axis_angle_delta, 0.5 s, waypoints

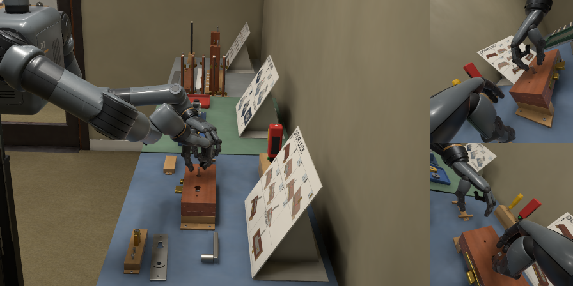R 527 131 114, 5 7 -100, 86 51 8, 24, tips 17 26 124, 25 67 125, 6 68 125, -13 40 66. L 548 292 89, 17 -32 -93, -76 56 -33, 64, tips 17 -6 124, 27 -87 125, 6 -87 124, -13 -40 67. Base. Camera 586 -1481 826, 0 93 -37, 100 1 3

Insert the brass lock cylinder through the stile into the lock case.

right position: -7.6 -17.0 0.8; rotation: -0.09 0.12 -0.99 26.1; gripper: 3.6; thumb: 0.0 -0.6 0.0; index: 0.0 0.6 0.0; middle: 0.0 0.6 -0.1; ring: 0.0 0.0 0.0
left position: 0.0 0.0 0.0; gripper: 6.4; thumb: 0.0 0.0 0.0; index: 0.0 0.0 0.0; middle: 0.0 0.0 0.0; ring: 0.0 0.0 0.0
base: 0.0 0.0 0.0
